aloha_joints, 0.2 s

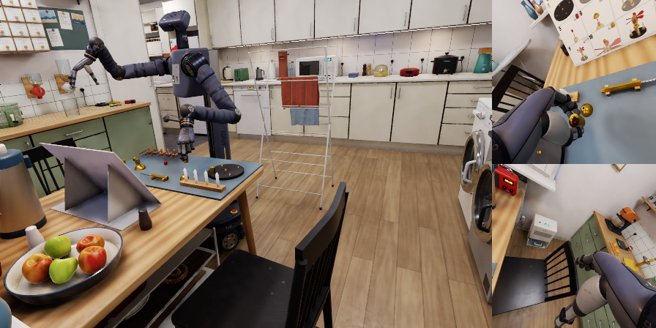R joints 85 19 -57 90 50 -103 55, 607 -61 1187, 0 0 -100, 100 0 0, 96, tips 15 -12 123, 21 106 124, 4 106 125, -13 107 122, -28 104 102. L joints -26 22 34 123 9 -80 41, 312 519 846, 0 0 -100, -55 -83 0, 18, tips 16 -30 124, 23 -63 125, 6 -64 125, -10 -43 56, -22 -42 51. Torso joints 739. Base. Camera 719 1753 1270, -48 -80 -35, -84 53 -7
[-0.455, 0.384, 0.588, 2.154, 0.154, -1.395, 0.718, 0.19, 0.016, -0.030, 0.124, 0.023, -0.063, 0.125, 0.006, -0.064, 0.125, -0.010, -0.043, 0.056, -0.022, -0.042, 0.051, 1.485, 0.330, -0.996, 1.577, 0.867, -1.801, 0.957, 1.00, 0.015, -0.012, 0.123, 0.021, 0.106, 0.124, 0.004, 0.106, 0.125, -0.013, 0.107, 0.122, -0.028, 0.104, 0.102, 0.739, 0.000, 0.000, 0.000]

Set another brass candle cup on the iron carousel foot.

[-0.409, 0.344, 0.669, 2.121, 0.051, -1.506, 0.839, 0.03, 0.017, -0.044, 0.121, 0.022, -0.058, 0.123, 0.005, -0.056, 0.122, -0.010, -0.042, 0.056, -0.021, -0.041, 0.052, 1.484, 0.330, -0.996, 1.577, 0.867, -1.800, 0.957, 1.00, 0.015, -0.012, 0.123, 0.021, 0.106, 0.124, 0.004, 0.106, 0.125, -0.013, 0.107, 0.122, -0.028, 0.104, 0.102, 0.739, 0.000, 0.000, 0.000]
